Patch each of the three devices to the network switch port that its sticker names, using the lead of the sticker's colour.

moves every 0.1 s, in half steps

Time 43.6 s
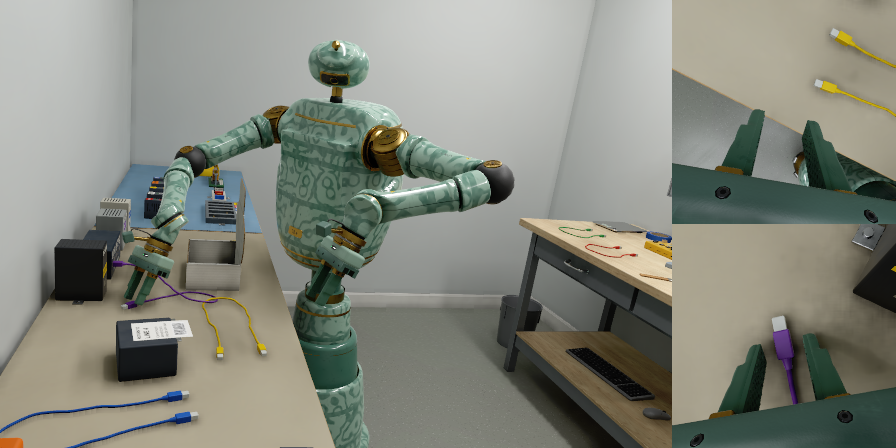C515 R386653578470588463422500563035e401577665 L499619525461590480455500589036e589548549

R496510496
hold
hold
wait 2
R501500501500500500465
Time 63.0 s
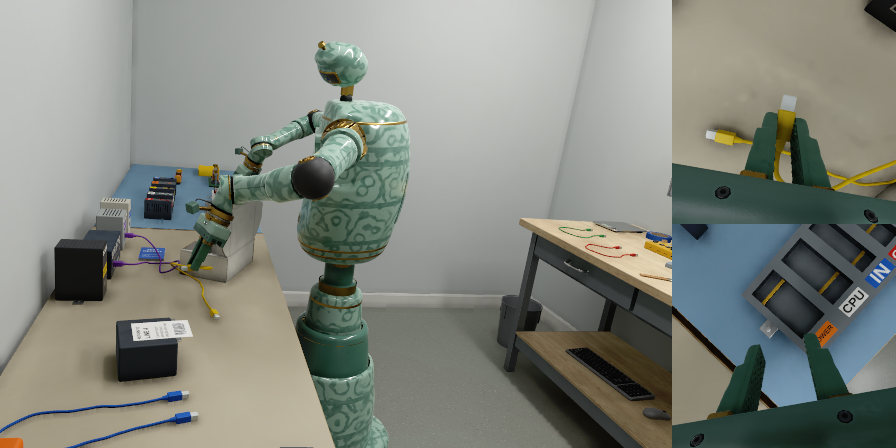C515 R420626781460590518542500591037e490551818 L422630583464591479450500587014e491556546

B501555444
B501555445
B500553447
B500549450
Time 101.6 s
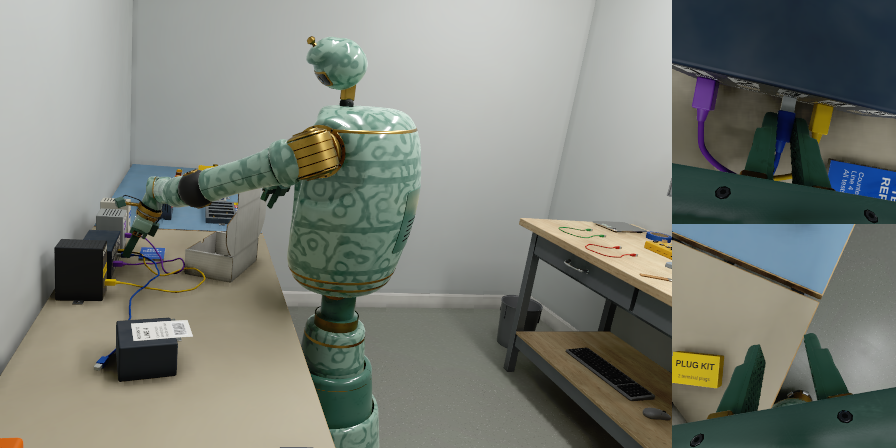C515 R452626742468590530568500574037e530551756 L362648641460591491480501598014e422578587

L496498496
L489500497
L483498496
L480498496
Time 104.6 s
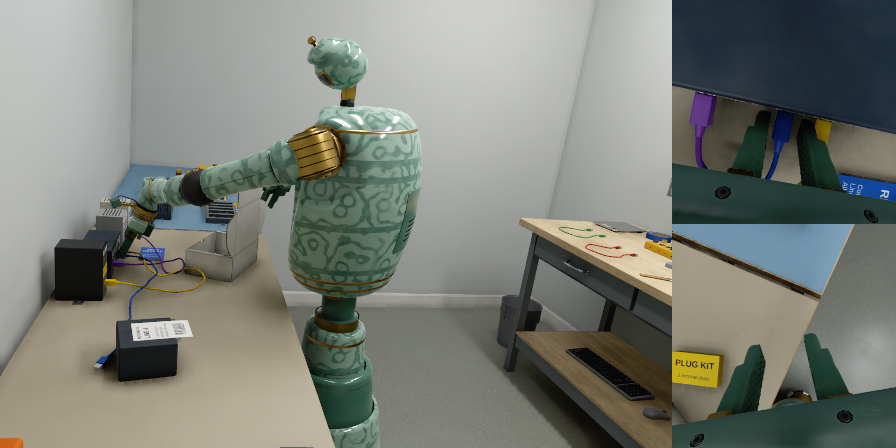C515 R452626742467590530568500574037e531551756 L359648640460591491480501598026e423578589

hold
L503494500
L513470502500502500500e487486479
L524444503500506500500e477478459
L527436500499520501500
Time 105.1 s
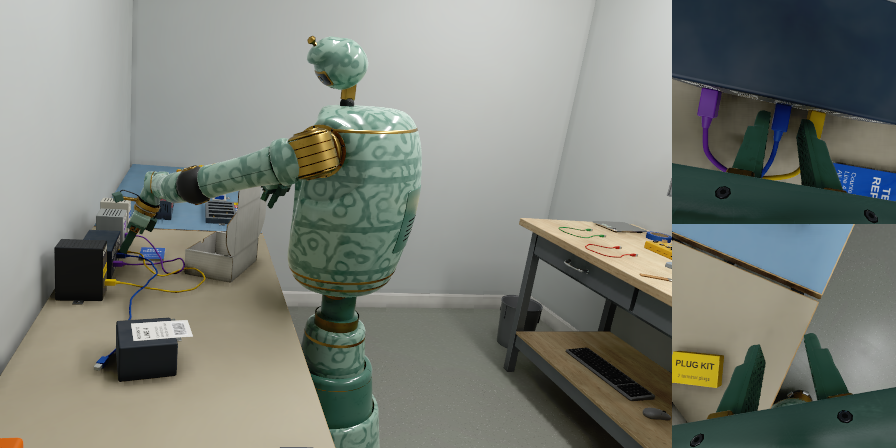C515 R452626742467590530568500574037e531551756 L361642641460591492482501598026e420575585

L524444497499532501503
L517454493500538500500
L512466492499538499500
L509474492500538500500
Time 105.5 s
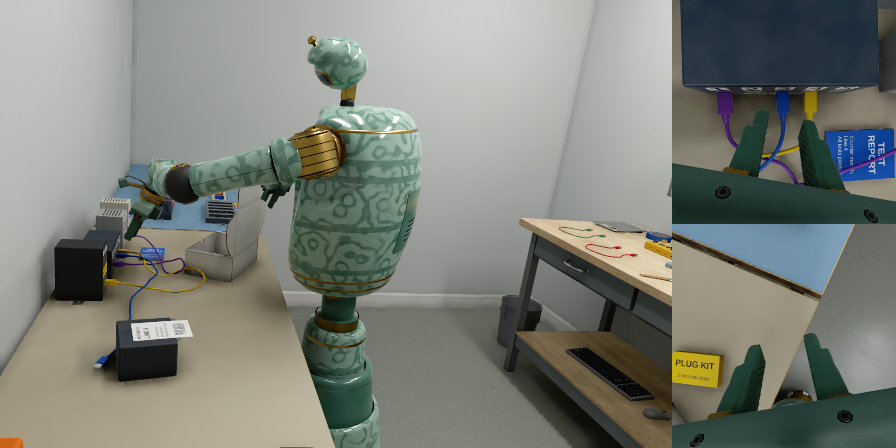C515 R452626742467590530568500574037e531551756 L365634640459591500503501600029e417573573

L507478493500538500503
L508482491500538500500
L506482489500538500500
L510480475500536500500
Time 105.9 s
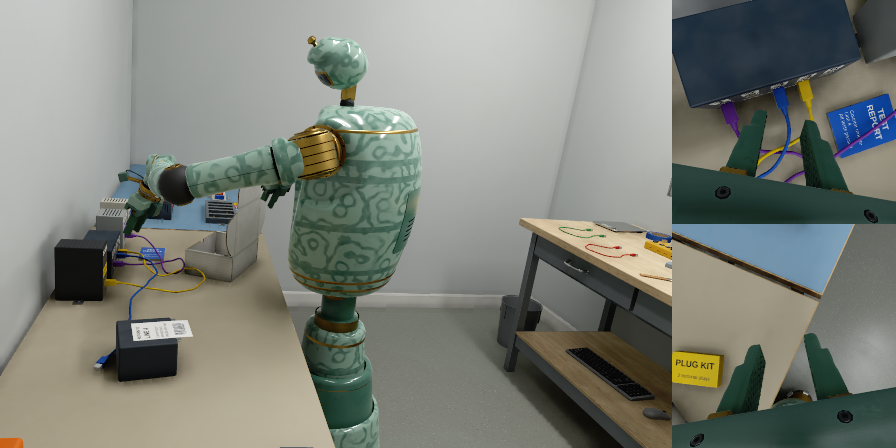C515 R452626742467590530568500574037e531551756 L366629638460591511530501595032e416572564

L514476461499530501503
L516480449500504500500
L515484441500478500500
L514490447500464500500
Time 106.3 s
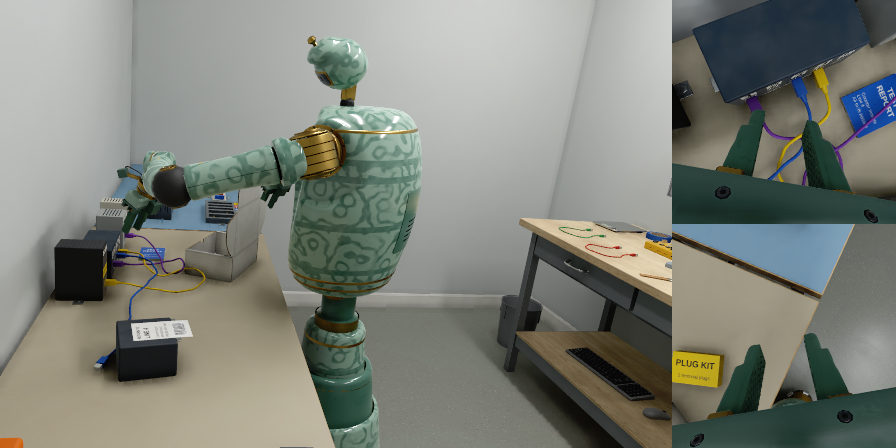C515 R452626742467590530568500574037e531551756 L369625628461591515538501592035e416571552

L511494458500464500500
L506498476500476500500e507520493
Le518548505
Le525566516
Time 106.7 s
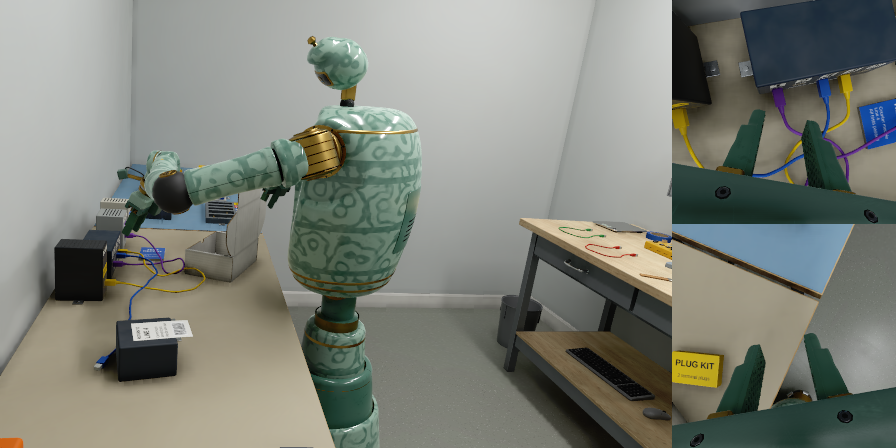C515 R452626742467590530568500574037e531551756 L370624623459591508522501598035e418575550

L500498500e529568520
Le531570526
L500498500e535568530
L499500499e539564538
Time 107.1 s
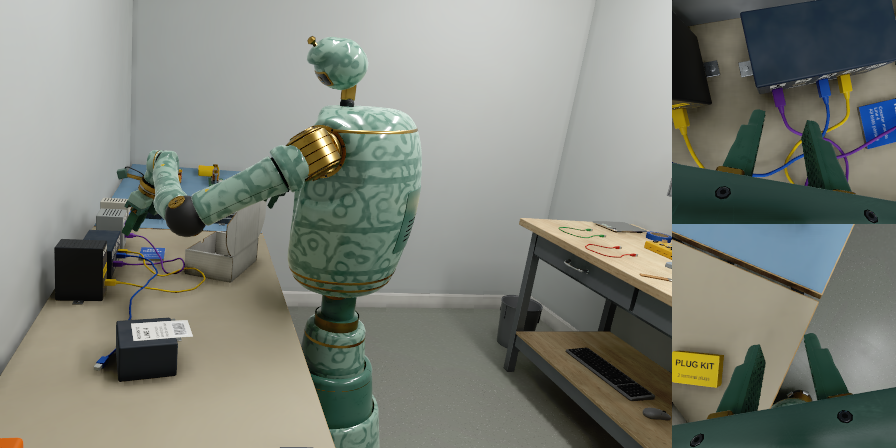C515 R452626742467590530568500574037e531551756 L370624623459591508522501598035e424589555

Le541560544
L500500500500500503500e542556551
L500498500e544552555
L500498500e543544561
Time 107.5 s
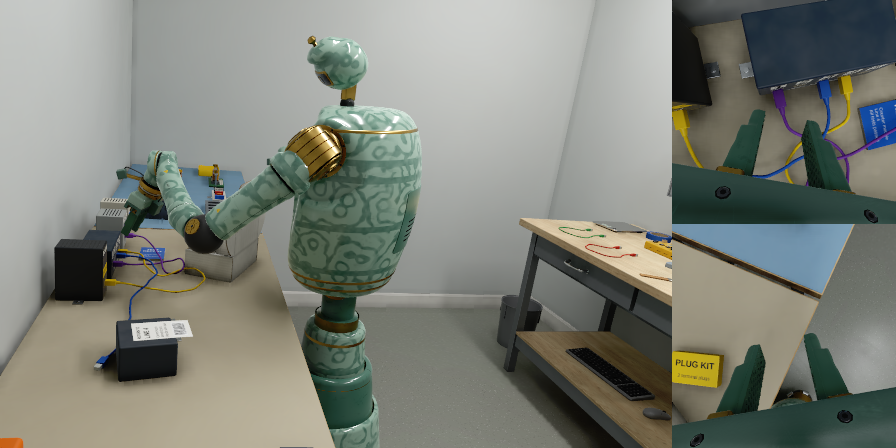C515 R452626742467590530568500574037e531551756 L370624622459591508522501598035e433600564

L499498499499498501500e544536565
L500500494499494501500e540528560
L504498483499480501500e532520542
L507498472500468503500
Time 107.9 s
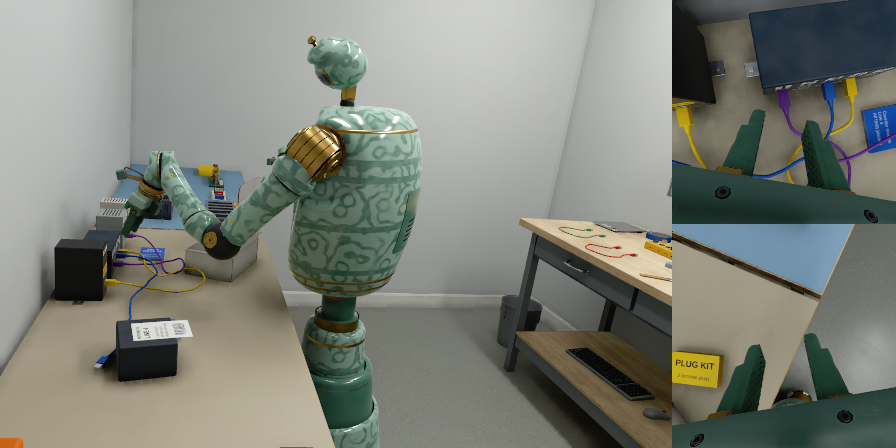C515 R452626742467590530568500574037e531551756 L371624621459591505516501599035e441607576

L509496468501462501500
L509498468500462500500
L509498471500460500500
L509500471500460500500
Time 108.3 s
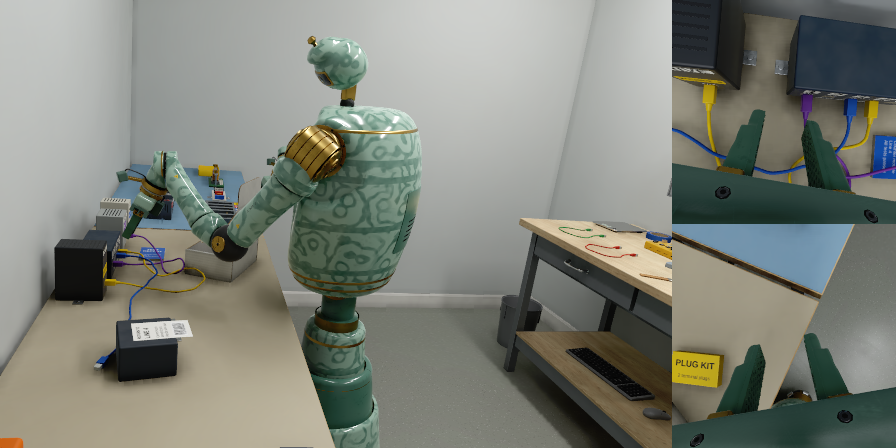C515 R452626742467590530568500574037e531551756 L372624614458591494489501599035e445609580

L509500471500462500500
L507500469500462500500
L510500469500462500500
L512500471500462500500
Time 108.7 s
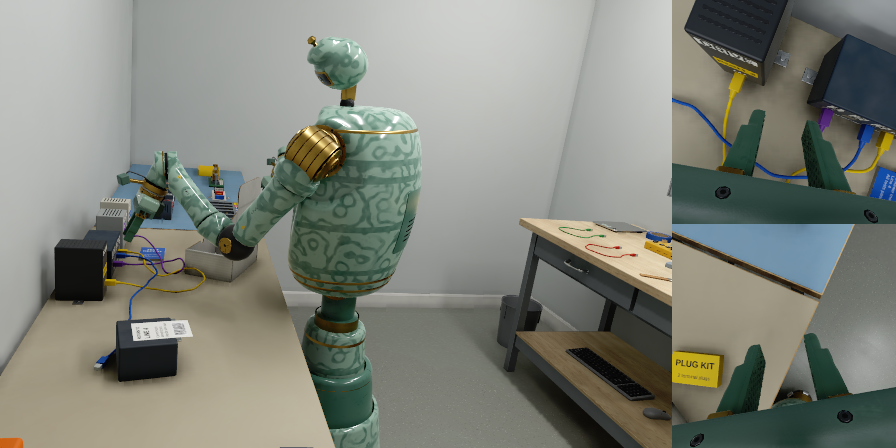C515 R452626742467590530568500574037e531551756 L374624608461591483462501592035e448609585

L512500471499460499500e506496522
L509500471499460499500e504494520
L509498471500462500500
L510498472500462500500
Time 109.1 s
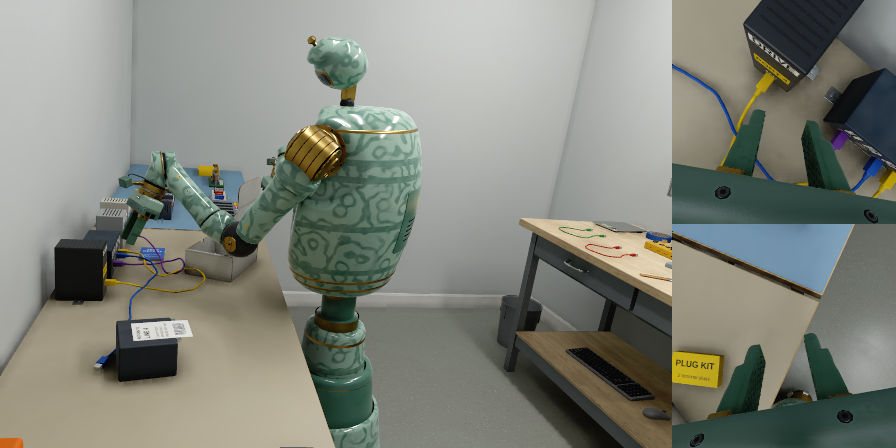C515 R452626742467590530568500574037e531551756 L375624603467591473440502580035e450608590

L512500471499462501500
L512500471499462501500
L512500471500462500500
L511498474500462500500
